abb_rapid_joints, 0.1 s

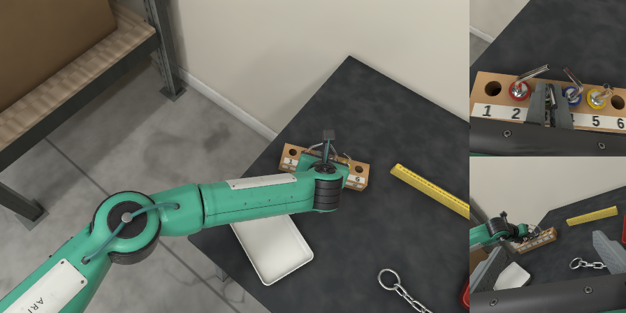R joints -5 19 35 137 -111 61 -4, 493 -382 234, 93 36 -7, 32 -89 -33, 110. L joints 82 -5 -101 43 -135 58 77, 872 -31 68, 72 13 -69, 18 -98 0, 7. Torso joints 592. Camera 421 -13 827, 40 21 -89, 48 -88 2
T_ROB_R: MoveAbsJ [-5.1,19.5,35.4,136.7,-111.3,61.0,-4.3], vmax, fine, tool0;
T_ROB_R: g_MoveTo 110.0;
T_ROB_L: MoveAbsJ [82.1,-4.7,-100.9,42.6,-134.6,58.2,76.9], vmax, fine, tool0;
T_ROB_L: g_MoveTo 6.6;
Set_torso [591.7];

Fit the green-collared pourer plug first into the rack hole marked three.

T_ROB_R: MoveAbsJ [-5.1,19.5,35.4,136.7,-111.4,61.0,-4.2], vmax, fine, tool0;
T_ROB_L: MoveAbsJ [82.0,-4.8,-100.9,42.5,-134.6,58.5,77.1], vmax, fine, tool0;
T_ROB_L: g_MoveTo 6.3;
